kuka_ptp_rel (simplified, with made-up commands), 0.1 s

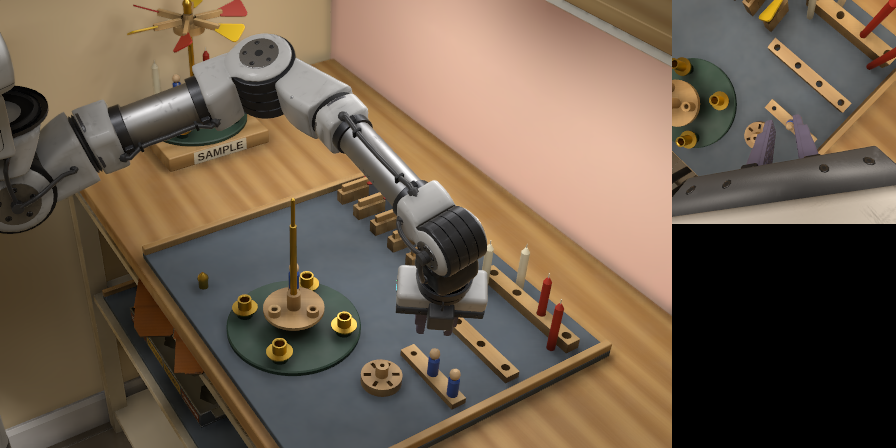R joints 6 107 104 85 -95 -96 -142, 680 -355 110, 21 30 -93, 81 -58 0, 26. Torso joints 661. Base. Camera 69 -1061 973, 43 67 -60, 85 -52 2

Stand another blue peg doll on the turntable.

PTP_REL {A1 0.89, A2 -0.51, A3 0.48, A4 -0.72, A5 0.41, A6 -0.20, A7 -0.33}
GRIP(26.2)
